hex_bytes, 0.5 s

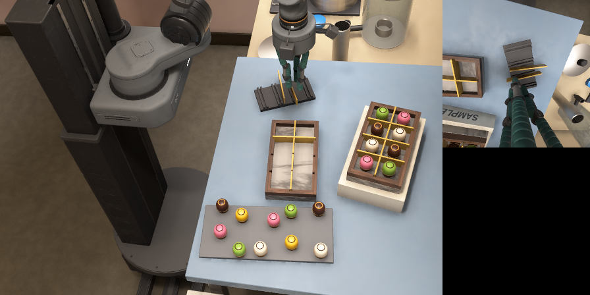R 67 1025 963, 1 100 0, -66 1 75, 18. Base. Camera 1947, -10 80 60, 99 12 0

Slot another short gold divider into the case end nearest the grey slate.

7F27F9922800800800DC6800800800
